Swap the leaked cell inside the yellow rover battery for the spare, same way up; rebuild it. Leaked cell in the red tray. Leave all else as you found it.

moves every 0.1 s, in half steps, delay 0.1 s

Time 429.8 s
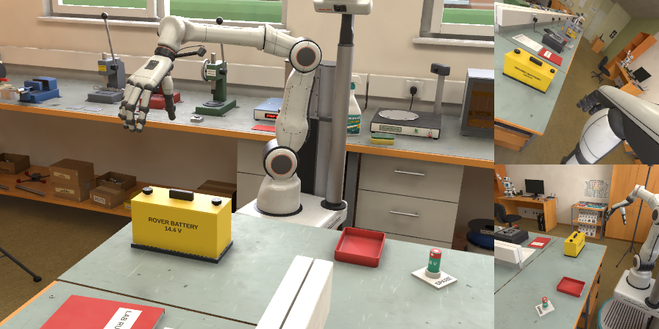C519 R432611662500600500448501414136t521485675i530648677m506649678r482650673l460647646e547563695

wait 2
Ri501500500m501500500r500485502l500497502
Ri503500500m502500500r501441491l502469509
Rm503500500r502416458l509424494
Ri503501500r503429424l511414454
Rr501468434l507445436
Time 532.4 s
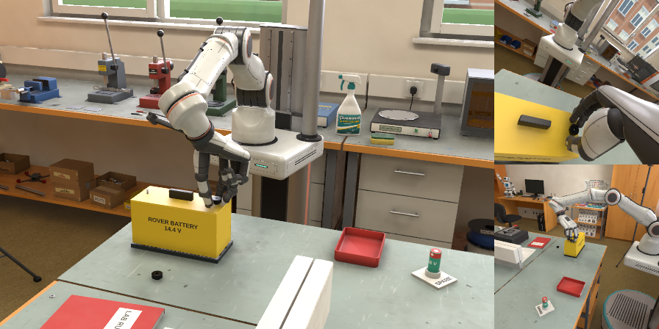C519 R483633566499600501566500575029t521541677i534592678m508592678r486557593l470555585e491549635

R498498503
hold
Rt500503500i500496500m500498500
Rt500505500i500494500m500495500
Rt500505500
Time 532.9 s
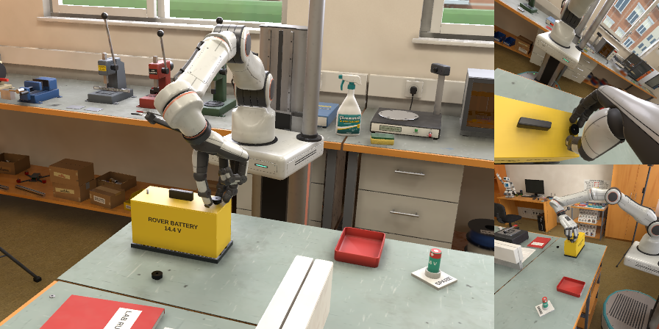C519 R483633566500600501566500575024t521544677i534588679m508590678r486557593l470555585e490548636

Rt500504500m500495500
Rt500506498i499496498m500497498r500500499l500500499
Rt501514496i499492497m500494497r500500496l500500497
R499498502500498500500t501517494i499491497m500493496l501501496
R499496502500482500500r500500496l501501496
R501496503500462500500t501514496r500500496l501501496
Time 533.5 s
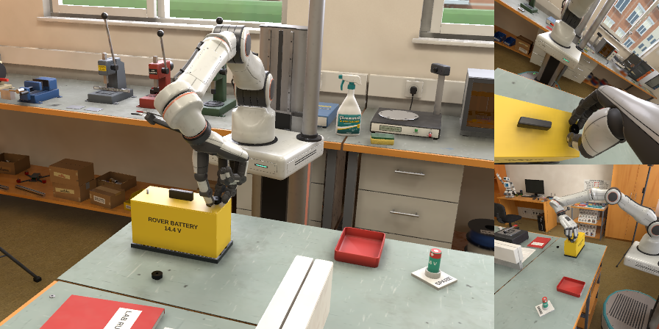C519 R483633566500600501565499576016t522549676i534585678m509587677r486557590l470556581e491549635

R502496504499440502500t501514496i498491498m500492497r500501496
R502496504499422502500t502517495i498490497m500491497r500501496l501501497
R502496504499408502500t502520493i498489496m499490496r500501496l500501497
R503498502501398503500t502519494i498490497r500501496l500501497
R502496504502392504500t502517495i498492497m500492497r500501496l500501497
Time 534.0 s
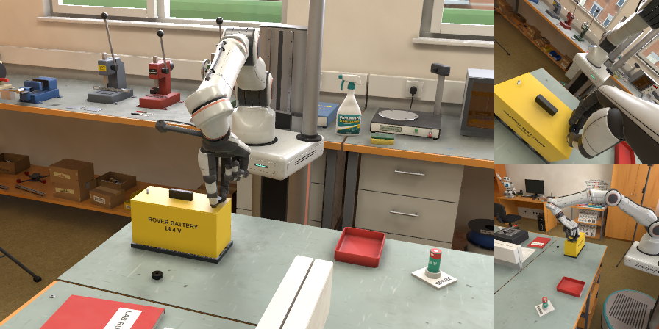C519 R484633566501600499501501600015t522549676i534584678m509586677r486558584l470557576e502547635

R502496504502390504500t501515496m500493498l500501497
R502496504501390503500i499493498m500494498r499502498l500501498
R501496505499392502500t501514496l500501499
R503496507499394502500t501512496i499494498m500495498r499502499
R503496507498398503500t501510497i499495499m500496499r500502499
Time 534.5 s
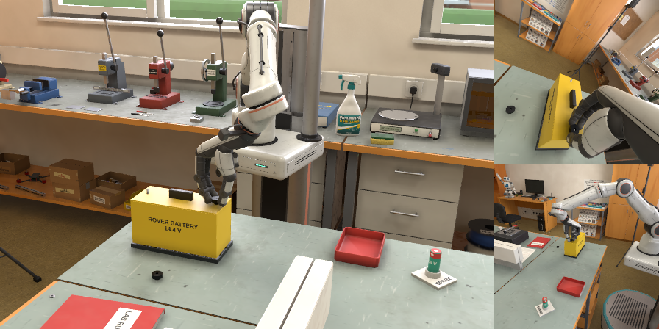C519 R484633566501600500415501552016t522548676i534584678m509586677r486560580l469559573e511527651

R500496507498402503500t500508498i499496499m500497499
R500496507499402502500t500509498
R500498507497404501500t500508497
R499498509497404501500t500508498i499496499m500498499
R499496509497406501500t500506498i499497499
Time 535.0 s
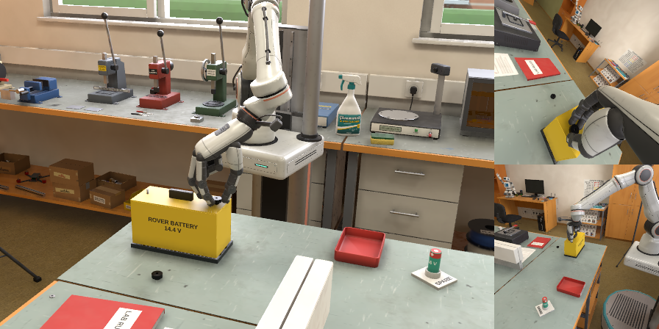C519 R484633566500600501407500463017t522547676i534584678m509586678r486561579l469559572e509513673

R499496506497424498500t500509498i499496499m500497499
R499496506497448498500t500508498
R499496506498488499500t500503499i500498499m500499499
R500496504498528499500t500499500i500500499m500500499
R499496502498560499500t500498500i500501500m500501500
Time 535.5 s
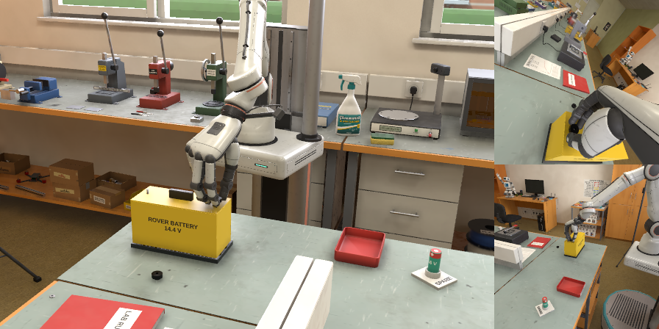C519 R484632567500600501432500427018t522548676i534586678m509588678r486561579l469559572e507510680

R499496502500582500500t500497500i500501500m500501500
R502498501500594500500t500497500i500502500m500503500
R502500501502596501500t500497500i500502500
R500500500503596499500i499502500m500501500
R500500500503598499500t500499500i500503500r500498503l501498503
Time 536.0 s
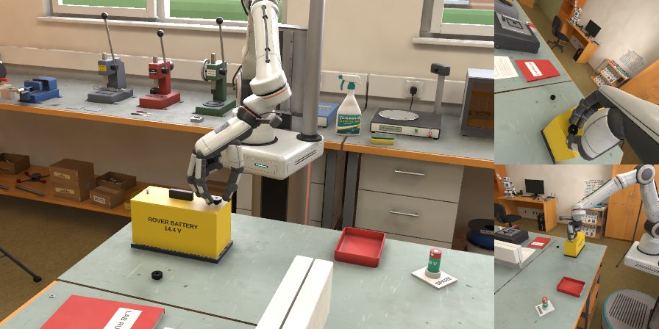C519 R484631566500600499400500498025t522543676i534588678m509591678r486561579l469559572e512519662

R499502502503600499500r500496505l501497504
R497502501503602499500r500497509l501497508
R497502501504606498500r500500506l500499505
R497502501502608497500r500500504
R497504501502610497500t499499500r500500503l500500502
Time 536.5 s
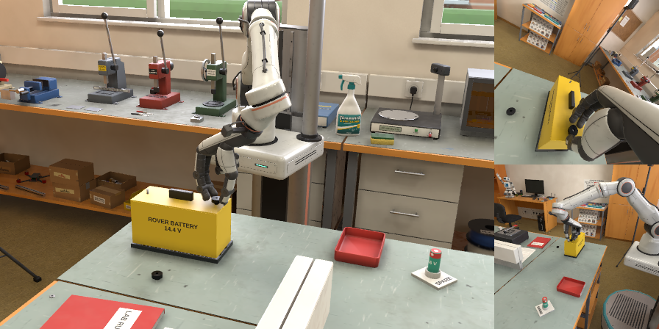C519 R484631566499600499442500582026t522543676i534591678m509590678r486558588l469556580e508539640

R496504502502608497500l501499504
R496504502499606497500r500500503
R496502502499598497500r500500503
R496500502498588496500i500498499r500499503l500500501
R498500503498574496500t500504500i500494499m500496500
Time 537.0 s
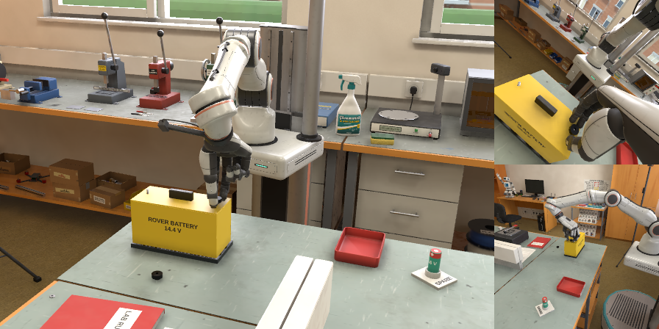C519 R484632566498600501536500593027t521542676i534591678m509590678r486558593l470555584e494551633

R498498503498556496500i500495500
R498498503498520496500m500496500
R498496503498480496500t501500500i499501500m500499500
R501496503498448499500t502515495i498493497m500492496r500501497l501501498
R500498500498428499500t503530489i497486495m499486493r500500496l501501496
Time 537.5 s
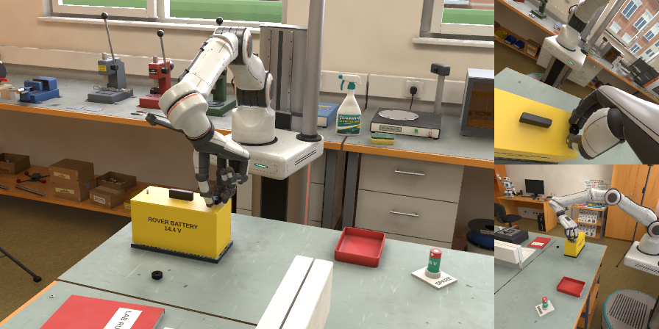C519 R483633566500600500553499585020t522545676i534587678m509587678r486557594l469555584e493550634

R502498501500414500500t503534486i497483494m499484492r500500496
R502496504501400503500t502534487i497482494m499484493r500500496l501501496
R502494504500392504500t501532487m500484493r500500496l501501497
R501494505501390503500t500531488i498484494m500486494r500500496l501501497
R501494505501390503500t498528489i498485495m500488495r500501496l500501497
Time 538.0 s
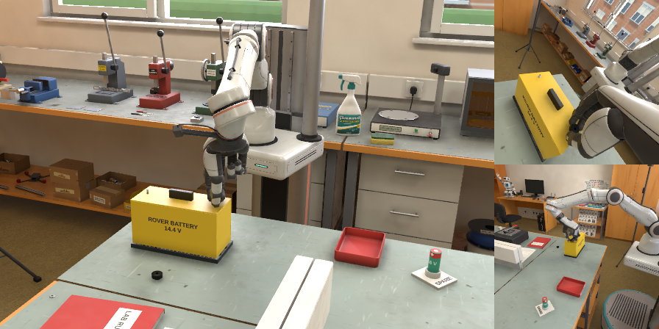C519 R484633566501600500467501594013t525550675i533584677m508584676r486557587l470557578e506541638

R501494505501394503500t497524491i498488496m500490496r499501496l500501497
R501494505499394502500t497519493i498491497m500492497r499501496l500501497
R500494507499396502500t496516494i498493497m500494497r499501496l500501497
R500494507498400503500t497513496i498494498m500494498
R500496507496402502500t496512496m500495498r500502498l500501498
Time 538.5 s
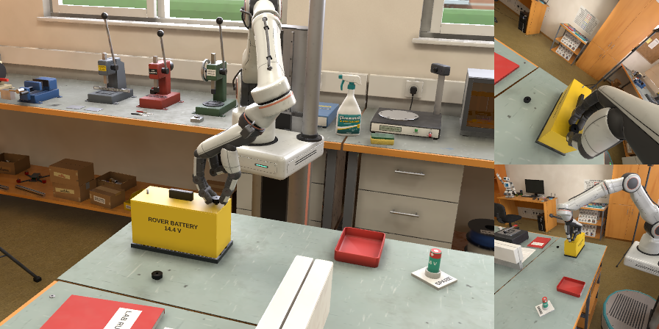C519 R484632566501600501403500523014t523549675i534584677m508585677r486558581l469559573e512521659

R499496506497404501500t498517495i499492498m500493497
R499496506497404501500m500492496r500502499
R498494508497404501500
R498494508498420499500
R499496506498438499500t498515495i498493498r499501499
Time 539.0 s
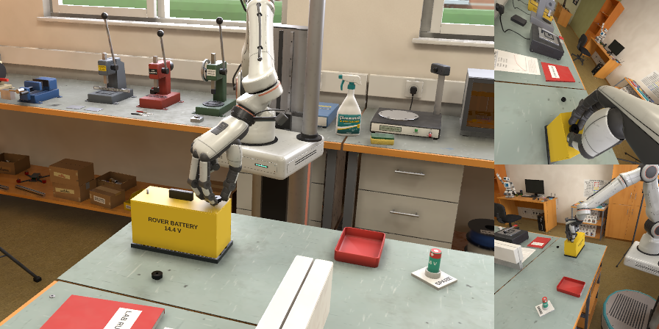C519 R484632567500600501422500437014t522549675i534584678m508585677r486560580l469560572e508511679

R498496503496462500500t498513496m500493497
Rt498512496i498494498
hold
Rt498512496
R498498503
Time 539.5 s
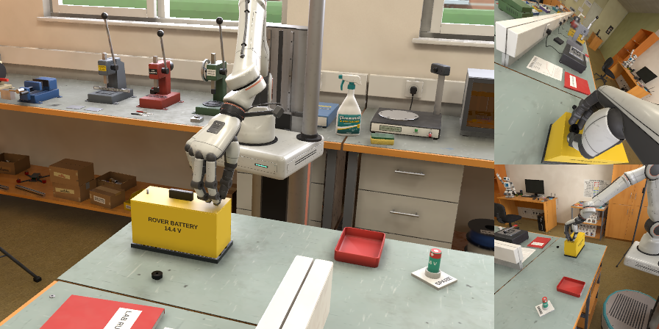C519 R484632567500600500439500421015t521549676i534584678m508586677r485561579l469560572e506509682

R498498503500500500500
hold
R498494503
R498490503
R498486503
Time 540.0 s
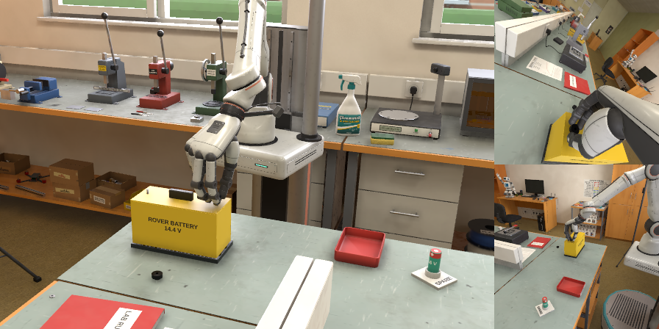C519 R484631567500600500439500421015t521549675i534584678m508586677r485561579l469560572e506509683

R498486503
R498488503
R501490503
R501492503
hold
